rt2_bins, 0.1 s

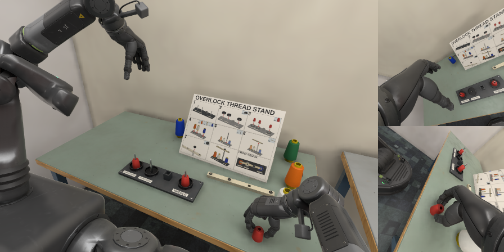R 387 -455 774, 0 0 -100, 25 97 0, 28, tips 15 25 125, 24 69 126, 7 68 126, -10 41 66, -21 39 59. L 517 -6 1180, 0 0 -100, -100 0 0, 96, tips 15 12 123, 21 -106 124, 4 -106 125, -13 -107 122, -28 -104 102. Base. Camera -48 -371 1333, 84 28 -47, 32 -95 1

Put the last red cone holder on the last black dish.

0 128 128 127 128 128 128 232 128 129 128 128 126 128 128 127 128 128 128 128 128 128 128 128 128 128 128 128 128 0 128 128 128 128 128 128 128 128 128 128 128 128 128 128 128 128 128 128
